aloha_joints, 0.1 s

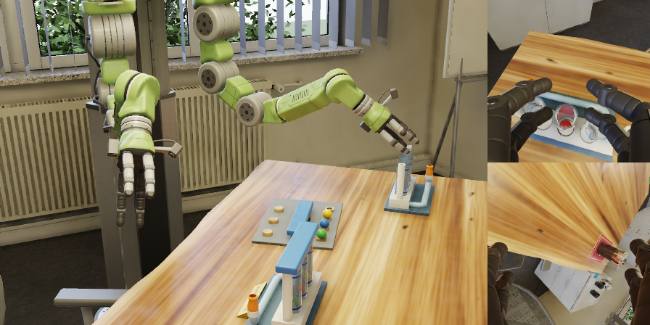R joints 30 -11 72 64 140 97 148, 556 -525 236, 50 -50 -71, 66 -30 68, 126, tips 18 -74 147, 18 74 147, -18 74 147, -18 -74 147. L joints 3 1 46 70 131 84 -86, 682 330 174, 65 43 -63, 55 -83 0, 36, tips 18 26 147, 18 -26 147, -18 -26 147, -18 26 147. Torso joints 646. Base. Camera 1360 -1113 652, -63 70 -33, 75 66 -3
[0.055, 0.011, 0.798, 1.225, 2.285, 1.474, -1.496, 0.28, 0.018, 0.026, 0.147, 0.018, -0.026, 0.147, -0.018, -0.026, 0.147, -0.018, 0.026, 0.147, 0.524, -0.200, 1.253, 1.125, 2.441, 1.690, 2.586, 1.00, 0.018, -0.074, 0.147, 0.018, 0.074, 0.147, -0.018, 0.074, 0.147, -0.018, -0.074, 0.147, 0.646, 0.000, 0.000, 0.000]

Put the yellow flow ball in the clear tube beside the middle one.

[-0.006, -0.009, 0.824, 1.242, 2.256, 1.524, -1.506, 0.28, 0.018, 0.026, 0.147, 0.018, -0.026, 0.147, -0.018, -0.026, 0.147, -0.018, 0.027, 0.147, 0.525, -0.200, 1.253, 1.125, 2.442, 1.690, 2.586, 1.00, 0.018, -0.074, 0.147, 0.018, 0.074, 0.147, -0.018, 0.074, 0.147, -0.018, -0.074, 0.147, 0.646, 0.000, 0.000, 0.000]
